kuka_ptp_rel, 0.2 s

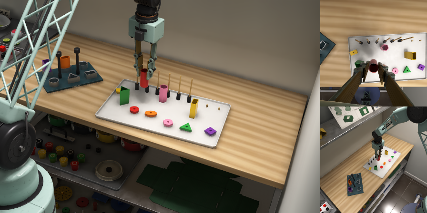R joints 6 35 103 -1 41 1, 786 -87 1026, 1 -2 -100, -11 -99 1, 34. Torso joints 151. Base. Camera -692 -732 1987, 76 29 -57, 40 -91 7

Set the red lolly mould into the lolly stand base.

PTP_REL {A1 -3.41, A2 -1.20, A3 1.68, A4 0.31, A5 -0.72, A6 0.58}
GRIP(0.0)
